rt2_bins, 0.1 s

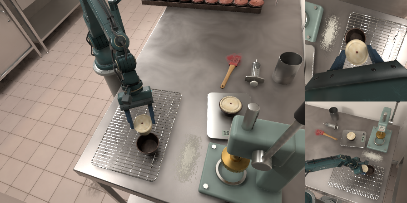R 346 -347 114, 22 -38 -90, -86 -51 0, 65. Camera 611 -684 736, -33 54 -78, 93 34 -15

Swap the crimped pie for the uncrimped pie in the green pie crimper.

0 130 124 128 128 128 128 107
